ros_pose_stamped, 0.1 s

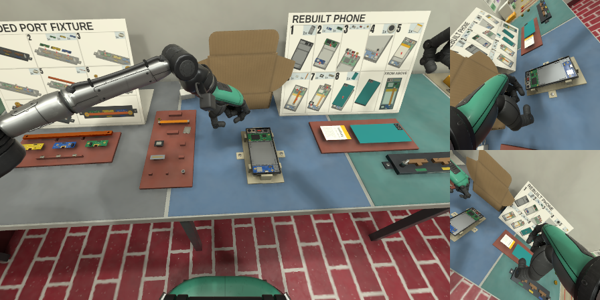R 434 -358 291, -1 0 -100, 98 17 -1, 24, tips 17 20 106, 16 73 108, 6 44 74, -10 40 66, -21 39 59. L 533 -11 88, -1 2 -100, -40 92 2, 12, tips 18 -28 106, 17 -66 108, 6 -43 74, -10 -40 66, -22 -39 59. Base. Head 0 45. Camera 140 0 494, 60 0 -80, 0 -100 0
right_pose: {position: {x: 0.4337, y: -0.3575, z: 0.2905}, orientation: {x: -0.643, y: -0.766, z: 0.001, w: 0.005}}
right_gripper: {position: 0.0236}
right_thumb: {thumb_x: 0.0170, thumb_y: 0.0198, thumb_z: 0.1063}
right_index: {index_x: 0.0164, index_y: 0.0734, index_z: 0.1077}
right_middle: {middle_x: 0.0062, middle_y: 0.0435, middle_z: 0.0742}
right_ring: {ring_x: -0.0098, ring_y: 0.0401, ring_z: 0.0659}
right_little: {little_x: -0.0211, little_y: 0.0390, little_z: 0.0593}
left_pose: {position: {x: 0.5328, y: -0.0108, z: 0.0883}, orientation: {x: 0.203, y: -0.979, z: -0.010, w: 0.003}}
left_gripper: {position: 0.0123}
left_thumb: {thumb_x: 0.0176, thumb_y: -0.0275, thumb_z: 0.1061}
left_index: {index_x: 0.0174, index_y: -0.0664, index_z: 0.1078}
left_middle: {middle_x: 0.0058, middle_y: -0.0433, middle_z: 0.0739}
left_ring: {ring_x: -0.0099, ring_y: -0.0400, ring_z: 0.0658}
left_little: {little_x: -0.0217, little_y: -0.0388, little_z: 0.0595}
base: {forward: 0.0000, left: 0.0000, turn_left: 0.000}
head: {pan: 0.000, tilt: 0.785}

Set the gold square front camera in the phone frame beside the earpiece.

right_pose: {position: {x: 0.4338, y: -0.3576, z: 0.2906}, orientation: {x: -0.643, y: -0.766, z: 0.002, w: 0.004}}
right_thumb: {thumb_x: 0.0170, thumb_y: 0.0199, thumb_z: 0.1063}
right_index: {index_x: 0.0165, index_y: 0.0739, index_z: 0.1077}
right_middle: {middle_x: 0.0062, middle_y: 0.0435, middle_z: 0.0743}
right_ring: {ring_x: -0.0099, ring_y: 0.0400, ring_z: 0.0656}
right_little: {little_x: -0.0208, little_y: 0.0390, little_z: 0.0593}
left_pose: {position: {x: 0.5439, y: 0.0469, z: 0.0869}, orientation: {x: 0.266, y: -0.964, z: -0.006, w: 0.004}}
left_gripper: {position: 0.0125}
left_thumb: {thumb_x: 0.0175, thumb_y: -0.0270, thumb_z: 0.1065}
left_index: {index_x: 0.0174, index_y: -0.0663, index_z: 0.1078}
left_middle: {middle_x: 0.0063, middle_y: -0.0434, middle_z: 0.0736}
left_ring: {ring_x: -0.0100, ring_y: -0.0405, ring_z: 0.0654}
left_little: {little_x: -0.0211, little_y: -0.0395, little_z: 0.0587}
base: {forward: 0.0001, left: -0.0001, turn_left: 0.000}
head: {pan: 0.001, tilt: 0.783}
